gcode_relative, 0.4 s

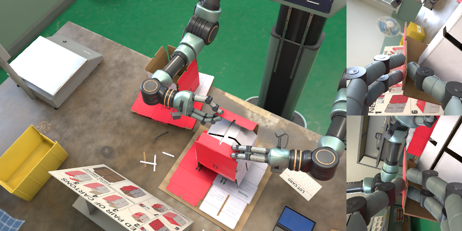R 482 -52 273, -19 98 -7, 37 1 -93, 0, tips 0 -7 145, 12 11 147, -12 9 146. L 572 61 272, 32 -94 -12, -38 -1 -93, 0, tips 0 10 145, 12 -7 146, -12 -8 146. Base. Camera 943 203 1151, -37 -36 -85, -55 83 -12

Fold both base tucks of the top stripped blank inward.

T1 G91 G1 X0.0 Y0.0 Z0.0 A0.0 B0.0 C0.0 S23.7
T1 M100 (thumb) 0.0 -14.1 0.3
T1 M100 (index) 0.0 10.0 0.0
T1 M100 (middle) 0.0 10.4 1.0
T2 G91 G1 X0.3 Y0.3 Z-0.2 A0.0 B0.0 C0.0 S24.3
T2 M100 (thumb) 0.0 11.4 0.3
T2 M100 (index) 0.0 -13.7 0.3
T2 M100 (middle) 0.0 -13.3 0.3
